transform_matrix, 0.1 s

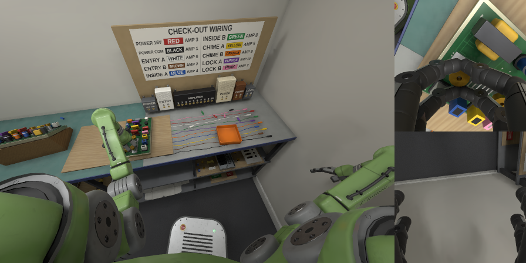R 318 -541 127, 0 0 -100, 98 20 0, 126, tips 18 -74 147, 18 74 147, -18 74 147, -18 -74 147. L 467 413 74, 6 -5 -100, 64 77 0, 0, tips 18 6 143, 18 -5 143, -18 -5 142, -18 5 142. Base. Camera 105 8 719, 62 5 -79, 9 -100 0
right matrix: -0.204 0.979 0.002 0.318 0.979 0.204 0.000 -0.541 0.000 0.002 -1.000 0.127; gripper: 0.126; thumb: 0.018 -0.074 0.147; index: 0.018 0.074 0.147; middle: -0.018 0.074 0.147; ring: -0.018 -0.074 0.147
left matrix: -0.770 0.635 0.062 0.467 0.633 0.772 -0.050 0.413 -0.080 0.001 -0.997 0.074; gripper: 0.000; thumb: 0.018 0.006 0.143; index: 0.018 -0.005 0.143; middle: -0.018 -0.005 0.142; ring: -0.018 0.005 0.142
base: 0.000 0.000 0.000

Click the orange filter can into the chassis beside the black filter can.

right matrix: -0.204 0.979 0.000 0.319 0.979 0.204 0.000 -0.542 0.000 0.000 -1.000 0.126
left matrix: -0.769 0.636 0.064 0.470 0.634 0.772 -0.052 0.411 -0.083 0.000 -0.997 0.074; thumb: 0.018 -0.008 0.136; index: 0.018 0.017 0.131; middle: -0.018 0.016 0.131; ring: -0.018 -0.016 0.131
base: 0.000 0.000 0.001
